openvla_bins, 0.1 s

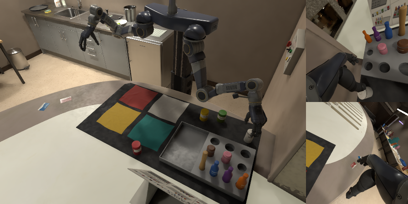R -441 -395 1357, 4 74 67, -69 50 -52, 96, tips 15 -12 123, 21 106 124, 4 106 125, -13 107 122, -28 104 102. L 520 143 1026, 4 74 67, -9 -66 74, 73, tips 15 -3 125, 24 -90 126, 6 -91 125, -10 -40 66, -22 -39 60. Base. Camera 989, -4 -74 -67

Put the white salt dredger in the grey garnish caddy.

128 128 128 128 128 128 255 128 128 128 128 128 128 128 128 128 128 128 128 128 128 128 139 122 134 128 124 124 193 128 128 128 128 128 128 128 128 128 128 128 128 128 128 128 128 128 128
